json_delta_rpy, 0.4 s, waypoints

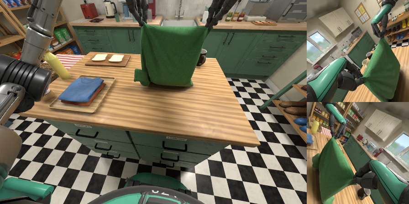R 605 -124 1211, 22 19 -96, 72 63 29, 0, tips 17 45 125, 23 53 127, 7 49 126, -13 47 122, -28 49 109. L 606 127 1217, 24 -20 -95, -72 62 -31, 0, tips 17 -36 125, 22 -51 126, 9 -51 127, -13 -47 122, -27 -49 109. Base. Head 9 43. Camera 129 12 1308, 64 11 -76, 15 -99 -2

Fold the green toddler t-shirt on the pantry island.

{"right": {"position": {"x": -54.5, "y": -1.2, "z": -54.2}, "rotation": {"roll": -0.3, "pitch": 0.6, "yaw": 0.3}, "thumb": {"thumb_x": 1.9, "thumb_y": 34.8, "thumb_z": -18.4}, "index": {"index_x": -4.0, "index_y": -24.0, "index_z": -11.3}, "middle": {"middle_x": -2.6, "middle_y": -10.8, "middle_z": -6.3}, "ring": {"ring_x": 0.0, "ring_y": 0.5, "ring_z": 0.0}, "little": {"little_x": -0.4, "little_y": 0.8, "little_z": 0.9}}, "left": {"position": {"x": -54.9, "y": 0.4, "z": -54.2}, "rotation": {"roll": 0.0, "pitch": 0.7, "yaw": -0.2}, "thumb": {"thumb_x": 1.8, "thumb_y": -37.3, "thumb_z": -19.0}, "index": {"index_x": -4.3, "index_y": 21.4, "index_z": -10.9}, "middle": {"middle_x": -3.3, "middle_y": 12.4, "middle_z": -6.9}, "ring": {"ring_x": 0.0, "ring_y": -0.9, "ring_z": -0.8}, "little": {"little_x": -0.7, "little_y": -1.7, "little_z": 0.4}}, "base": {"forward": 0.1, "left": 0.0, "turn_left": 0.0}, "head": {"pan": -0.1, "tilt": -0.8}}
